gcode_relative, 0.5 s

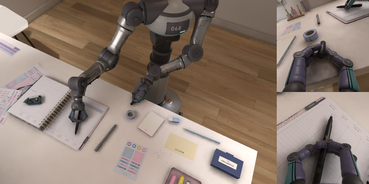R 346 -519 10, 72 -20 -67, 1 -95 30, 0, tips 0 -6 85, 8 -5 81, -8 8 86. L 297 -250 11, 60 -77 -24, -79 -51 -33, 3, tips 0 8 95, 8 -7 96, -8 -5 96. Camera 810 -414 825, -55 19 -81, 29 96 3

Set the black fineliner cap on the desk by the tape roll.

T1 G91 G1 X-0.4 Y0.1 Z0.0 A0.0 B0.0 C0.0 S2.6
T1 M100 (thumb) 0.0 -10.8 3.8
T1 M100 (index) 0.0 5.6 -0.8
T1 M100 (middle) 0.0 12.5 7.0
T2 G91 G1 X0.0 Y0.1 Z0.0 A0.0 B0.0 C0.0 S9.0
T2 M100 (thumb) 0.0 8.5 1.5
T2 M100 (index) 0.0 -8.0 1.7
T2 M100 (middle) 0.0 -9.6 2.2
